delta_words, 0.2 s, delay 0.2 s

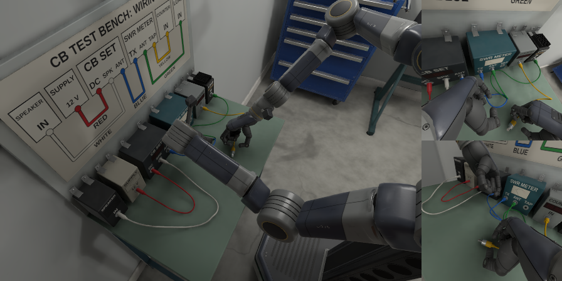R 84 723 511, -7 89 -45, -99 0 17, 13, tips 17 27 106, 17 66 108, 7 44 74, -10 40 66, -21 39 59. L -24 653 491, 65 69 31, 74 -47 -48, 11, tips 17 -28 106, 18 -66 108, 6 -44 74, -10 -40 66, -22 -39 60. Base. Camera 1602, 0 80 60, 100 1 0

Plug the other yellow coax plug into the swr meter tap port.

R left 6 down 25 near 8 cw 1 open 1t500500500i500499500m500500500r500500499l500500500 L right 0 close 1m500500500r500500500l500500500 B500500500
